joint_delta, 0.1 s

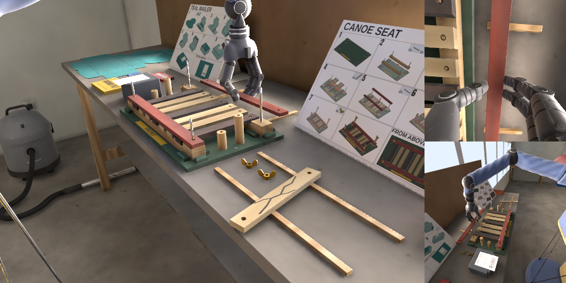R joints 107 14 -117 81 -70 19 156, 875 -17 864, 0 0 -100, 100 0 0, 26, tips 0 -25 176, 15 24 178, -15 24 178. Torso joints 593. Base. Camera 256 -957 1244, 42 80 -43, 86 -50 -8

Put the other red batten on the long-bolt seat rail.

R521504505505492519499485t500522492i500482494m500482494 B500500500
